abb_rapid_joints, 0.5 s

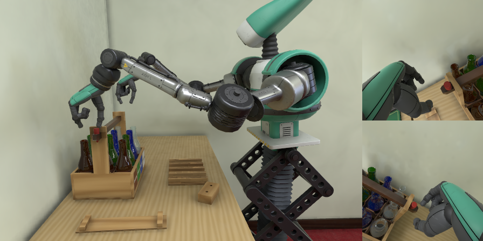R joints 73 27 -40 83 44 -90 37, 636 -143 1094, 0 15 -99, 100 -3 -1, 17, tips 15 24 124, 15 70 125, 7 44 69, -10 41 61, -22 40 55. L joints 78 35 -46 68 59 -76 22, 680 234 1075, 0 -19 -98, -100 4 0, 25, tips 15 -19 124, 15 -75 126, 7 -44 74, -10 -40 66, -22 -40 59. Torso joints 275. Base. Camera 430 953 1238, -4 -98 -21, -100 4 -1
T_ROB_R: MoveAbsJ [72.9,27.0,-39.5,83.2,43.8,-89.8,37.3], vmax, fine, tool0;
T_ROB_R: g_MoveTo 17.3;
T_ROB_R: Set_thumb [15.0,24.3,123.9];
T_ROB_R: Set_index [14.9,69.7,125.0];
T_ROB_R: Set_middle [6.7,43.6,69.1];
T_ROB_R: Set_ring [-9.9,40.8,61.2];
T_ROB_R: Set_little [-22.1,40.0,55.1];
T_ROB_L: MoveAbsJ [78.1,35.2,-45.6,67.8,58.6,-76.1,21.9], vmax, fine, tool0;
T_ROB_L: g_MoveTo 25.2;
T_ROB_L: Set_thumb [14.7,-19.1,124.1];
T_ROB_L: Set_index [14.9,-74.7,125.5];
T_ROB_L: Set_middle [6.6,-43.8,73.7];
T_ROB_L: Set_ring [-9.9,-40.2,65.8];
T_ROB_L: Set_little [-21.7,-39.6,59.2];
Set_torso [275.3];
Set_base [0.0,0.0,0.0];

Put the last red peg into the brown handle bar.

T_ROB_R: MoveAbsJ [71.0,31.8,-36.2,93.3,46.9,-96.0,39.8], vmax, fine, tool0;
T_ROB_R: g_MoveTo 23.7;
T_ROB_R: Set_thumb [15.0,19.8,123.9];
T_ROB_R: Set_index [14.6,74.0,125.0];
T_ROB_R: Set_middle [5.7,43.3,74.5];
T_ROB_R: Set_ring [-9.9,40.4,65.2];
T_ROB_R: Set_little [-21.1,39.0,58.6];
T_ROB_L: g_MoveTo 24.9;
T_ROB_L: Set_thumb [14.8,-19.0,124.1];
T_ROB_L: Set_index [14.8,-74.6,124.8];
T_ROB_L: Set_middle [6.6,-44.3,73.3];
T_ROB_L: Set_ring [-10.0,-40.2,65.7];
T_ROB_L: Set_little [-21.4,-39.5,58.4];
Set_base [-0.1,0.1,0.0];
